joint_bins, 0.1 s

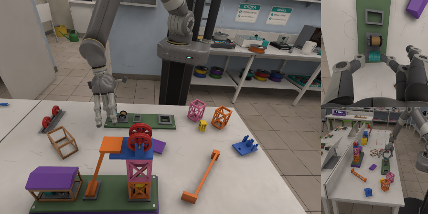R joints 26 42 -6 112 27 40 -93, 521 -182 56, 11 26 -96, 93 31 20, 27, tips 0 -26 175, 30 95 177, 0 24 178, -30 108 170. Torso joints 785. Camera 1021 162 521, -79 -19 -59, -29 95 8

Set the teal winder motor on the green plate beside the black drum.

109 127 116 130 121 121 147 20 128 128 128 128 128 128 128 128 128 128 128 128 128
